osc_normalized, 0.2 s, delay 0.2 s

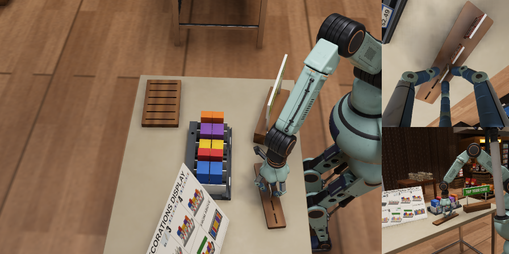R 325 361 44, 0 -1 -100, -99 -17 0, 28, tips 0 -22 147, 19 11 147, -19 11 147. Base. Camera 494 1274 1389, 7 -65 -75, -100 -8 -2

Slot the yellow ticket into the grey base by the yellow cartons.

[0.000, 0.000, 0.000, 0.000, 0.000, 0.000, 0.70, 0.000, 0.038, 0.000, -0.032, -0.019, 0.000, 0.032, -0.019, 0.000, 0.000, 0.000, 0.000]
